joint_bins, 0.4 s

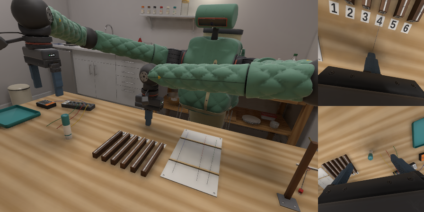R joints 105 44 -93 85 -80 98 -138, 873 -294 202, 0 0 -100, 0 -100 0, 110. L joints 99 22 -98 117 94 -82 -77, 598 -87 26, 1 0 -100, 16 -99 0, 0. Torso joints 483. Camera 1138 262 382, -80 -45 -39, -51 86 7

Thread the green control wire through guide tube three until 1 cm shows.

128 128 128 128 128 128 128 255 132 134 132 130 133 124 124 60 128
